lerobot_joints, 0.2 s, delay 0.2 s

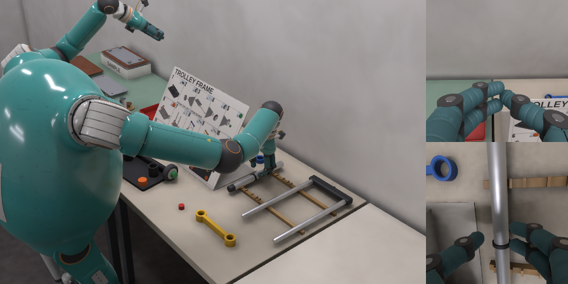R joints 60 37 -40 61 68 -86 117, 569 -211 813, 1 20 -98, -3 -98 -20, 29, tips 0 -24 146, 12 23 147, -12 22 147. L joints 48 55 -2 119 51 -95 122, 542 298 1139, 77 -9 -63, -11 -99 1, 0, tips 0 12 144, 12 0 144, -12 0 144. Torso joints 486. Base. Camera -503 -1274 1823, 54 66 -52, 77 -64 -1
{"right_j1.pos": 60.2, "right_j2.pos": 36.6, "right_j3.pos": -40.4, "right_j4.pos": 61.3, "right_j5.pos": 68.2, "right_j6.pos": -85.7, "right_j7.pos": 117.2, "right_grip.pos": 23, "right_thumb_x.pos": 0.0, "right_thumb_y.pos": -23.9, "right_thumb_z.pos": 145.7, "right_index_x.pos": 11.5, "right_index_y.pos": 22.8, "right_index_z.pos": 146.9, "right_middle_x.pos": -11.5, "right_middle_y.pos": 22.4, "right_middle_z.pos": 146.9, "left_j1.pos": 48.4, "left_j2.pos": 55.3, "left_j3.pos": -2.2, "left_j4.pos": 118.7, "left_j5.pos": 50.6, "left_j6.pos": -95.1, "left_j7.pos": 122.1, "left_grip.pos": 0, "left_thumb_x.pos": 0.0, "left_thumb_y.pos": 11.5, "left_thumb_z.pos": 143.7, "left_index_x.pos": 11.5, "left_index_y.pos": 0.2, "left_index_z.pos": 144.2, "left_middle_x.pos": -11.5, "left_middle_y.pos": 0.2, "left_middle_z.pos": 144.2, "t1.pos": 485.5, "forward.pos": 0.0, "left.pos": 0.0, "turn_left.pos": 0.0}

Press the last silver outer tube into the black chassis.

{"right_j1.pos": 59.1, "right_j2.pos": 35.2, "right_j3.pos": -40.8, "right_j4.pos": 59.1, "right_j5.pos": 67.2, "right_j6.pos": -83.4, "right_j7.pos": 115.8, "right_grip.pos": 23, "right_thumb_x.pos": 0.0, "right_thumb_y.pos": -24.2, "right_thumb_z.pos": 145.8, "right_index_x.pos": 11.5, "right_index_y.pos": 22.7, "right_index_z.pos": 147.1, "right_middle_x.pos": -11.5, "right_middle_y.pos": 22.9, "right_middle_z.pos": 147.3, "left_j1.pos": 48.4, "left_j2.pos": 55.3, "left_j3.pos": -2.2, "left_j4.pos": 118.7, "left_j5.pos": 50.6, "left_j6.pos": -95.0, "left_j7.pos": 122.1, "left_grip.pos": 0, "left_thumb_x.pos": 0.0, "left_thumb_y.pos": 13.9, "left_thumb_z.pos": 144.5, "left_index_x.pos": 11.5, "left_index_y.pos": -1.1, "left_index_z.pos": 145.4, "left_middle_x.pos": -11.5, "left_middle_y.pos": -1.0, "left_middle_z.pos": 145.5, "t1.pos": 485.6, "forward.pos": 0.0, "left.pos": 0.0, "turn_left.pos": 0.0}
